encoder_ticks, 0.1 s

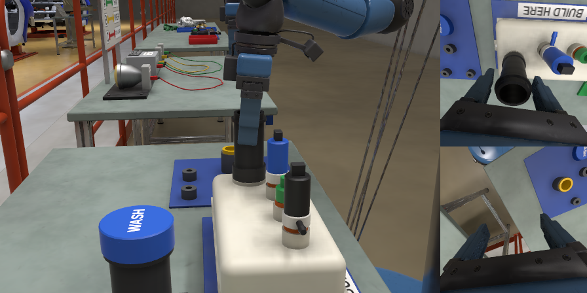R joints -34 18 94 0 -112 34, 459 39 254, 0 0 -100, 0 100 0, 94. L joints 52 8 97 4 -101 -43, 346 536 191, 9 1 -100, -14 99 0, 70. Torso joints 845. Base. Camera 219 1256 400, 22 -92 -31, -97 -23 -2
1663,2257,3119,2048,769,2433,94,2642,2136,3152,2090,899,1555,70,845,0,0,2048

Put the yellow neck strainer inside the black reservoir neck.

1663,2256,3119,2048,769,2433,94,2641,2140,3180,2090,868,1561,70,845,0,0,2048
